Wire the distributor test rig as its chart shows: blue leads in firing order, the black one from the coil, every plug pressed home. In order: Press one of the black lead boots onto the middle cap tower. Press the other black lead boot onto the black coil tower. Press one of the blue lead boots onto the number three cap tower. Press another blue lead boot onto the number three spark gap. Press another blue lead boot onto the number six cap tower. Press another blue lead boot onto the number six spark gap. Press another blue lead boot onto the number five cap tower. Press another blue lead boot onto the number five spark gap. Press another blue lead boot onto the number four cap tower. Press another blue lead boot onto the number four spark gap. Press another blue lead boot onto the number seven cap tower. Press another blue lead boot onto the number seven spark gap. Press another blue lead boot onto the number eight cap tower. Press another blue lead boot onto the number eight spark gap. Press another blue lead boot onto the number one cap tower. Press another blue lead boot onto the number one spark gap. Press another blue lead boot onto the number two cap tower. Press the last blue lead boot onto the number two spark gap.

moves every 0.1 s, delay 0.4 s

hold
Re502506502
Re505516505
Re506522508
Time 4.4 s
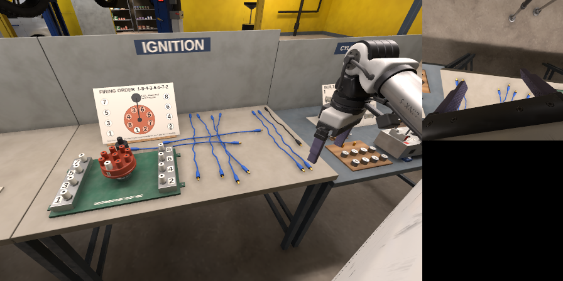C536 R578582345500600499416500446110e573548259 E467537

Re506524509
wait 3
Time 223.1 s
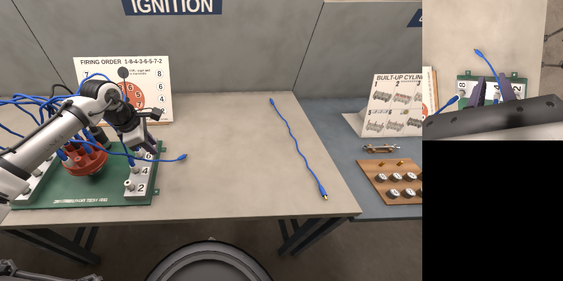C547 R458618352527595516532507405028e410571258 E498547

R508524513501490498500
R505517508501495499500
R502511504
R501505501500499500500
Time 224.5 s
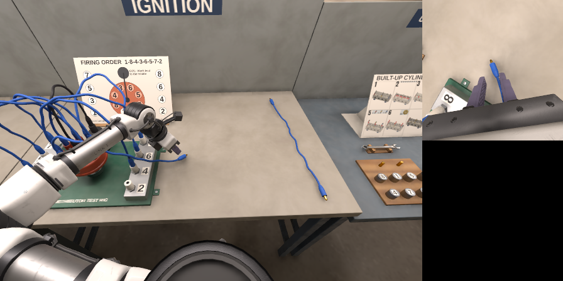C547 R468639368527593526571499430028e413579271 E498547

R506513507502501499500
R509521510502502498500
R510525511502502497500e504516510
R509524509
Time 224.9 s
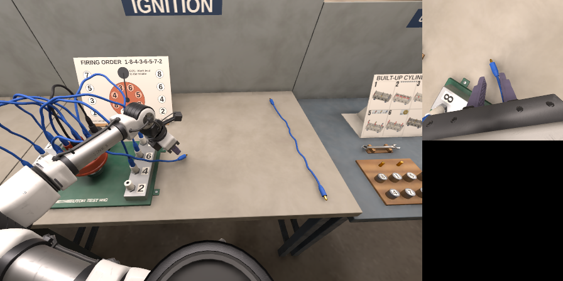C547 R468639368527593526571500430028e413579271 E498547

R507520506
R503516502501500500500
R501513499
R500509498
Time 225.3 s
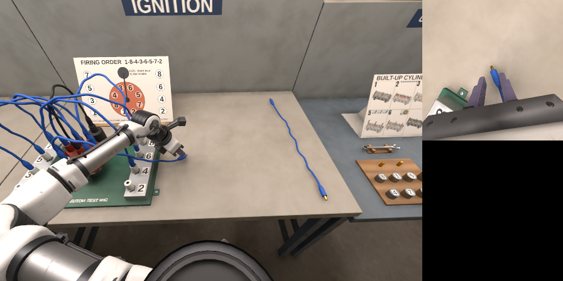C547 R472648372530591528569499428028e414585274 E498547

R500505498
hold
hold
R500500500500500500472
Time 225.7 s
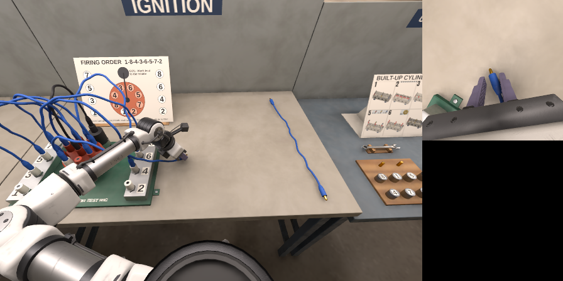C547 R473655372531591529569500428028e415589275 E498547

hold
hold
hold
hold
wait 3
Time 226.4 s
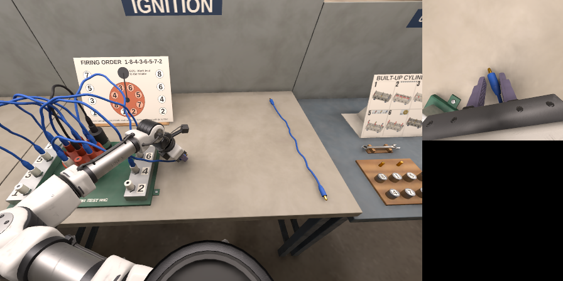C547 R473655372530591529569500428028e415590275 E498547

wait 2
R500491500
R499480500e498487499
R498468497500502500500e497480497
R495461492500506501500
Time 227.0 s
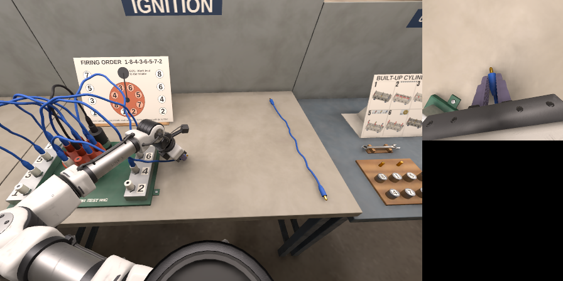C547 R473655372530591529569500428016e415590275 E498547

R487457480499514503500
R479456469498521504500
R475457463499525505500
R474459461499527506500
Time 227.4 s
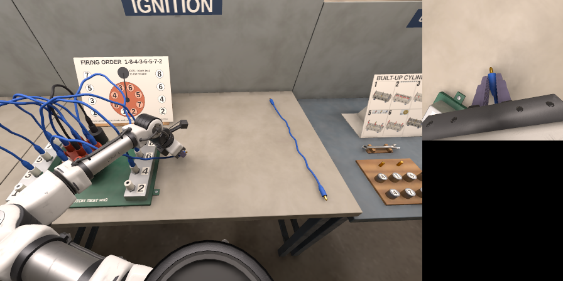C547 R473648372531591529569500427016e414585274 E498547

R473460460499528506500e496480471
R471461460500529506500e498480472
R468463461501529506500e499483471
R466466462501528506500
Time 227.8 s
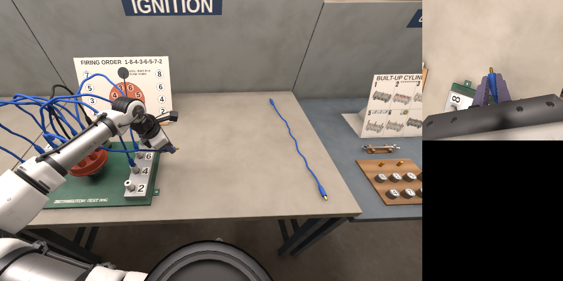C547 R465630361532593520547503412016e411577265 E498547

R463470465501526507500
R459474467501525508500
R455478470502523508500
R452481473503521508500e505484471
